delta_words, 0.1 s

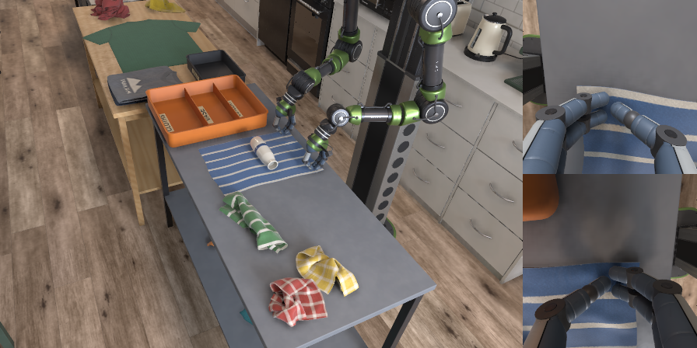R 153 1067 1526, 0 100 0, 90 0 43, 0, tips 0 -8 143, 12 8 145, -12 9 145. L 263 1067 1292, 0 100 0, -90 0 -43, 2, tips 0 9 144, 12 -9 145, -12 -10 145. Base. Camera 1083, 4 65 76, 100 -5 0

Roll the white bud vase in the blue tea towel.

R left 2 down 1 near 1t500520488i500483492m500484492 L left 2 near 1 close 2t500499502i500502502m500502502 B500500500
